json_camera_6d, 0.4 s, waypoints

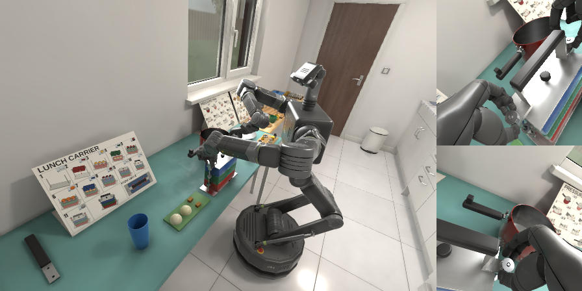R 83 1 1125, -23 88 42, -67 -46 58, 22, tips 15 28 125, 23 65 125, 6 65 125, -11 43 57, -23 41 52. L -39 87 967, 5 80 60, 48 51 -72, 21, tips 14 -29 124, 24 -65 124, 6 -66 125, -10 -43 56, -22 -42 50. Base. Camera 764, 9 -85 -51
{"right": {"position": [0.083, 0.001, 1.125], "rotation": [-0.702, 0.145, -0.697, -0.672, -0.457, 0.582], "gripper": 0.022, "thumb": [0.015, 0.028, 0.125], "index": [0.023, 0.065, 0.125], "middle": [0.006, 0.065, 0.125], "ring": [-0.011, 0.043, 0.057], "little": [-0.023, 0.041, 0.052]}, "left": {"position": [-0.039, 0.087, 0.967], "rotation": [0.878, -0.323, 0.355, 0.477, 0.509, -0.717], "gripper": 0.021, "thumb": [0.014, -0.029, 0.124], "index": [0.024, -0.065, 0.124], "middle": [0.006, -0.066, 0.125], "ring": [-0.010, -0.043, 0.056], "little": [-0.022, -0.042, 0.050]}, "base": [0.000, 0.000, 0.000]}

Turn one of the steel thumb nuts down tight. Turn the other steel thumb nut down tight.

{"right": {"position": [0.083, 0.000, 1.126], "rotation": [-0.279, 0.316, -0.907, -0.945, -0.259, 0.200], "gripper": 0.026, "thumb": [0.015, 0.026, 0.124], "index": [0.023, 0.067, 0.125], "middle": [0.006, 0.067, 0.125], "ring": [-0.010, 0.042, 0.057], "little": [-0.022, 0.041, 0.052]}, "left": {"position": [-0.039, 0.086, 0.967], "rotation": [0.545, -0.532, 0.648, 0.838, 0.365, -0.405], "gripper": 0.026, "thumb": [0.014, -0.027, 0.124], "index": [0.024, -0.067, 0.124], "middle": [0.006, -0.068, 0.125], "ring": [-0.010, -0.042, 0.058], "little": [-0.021, -0.041, 0.051]}, "base": [0.000, -0.001, 0.001]}
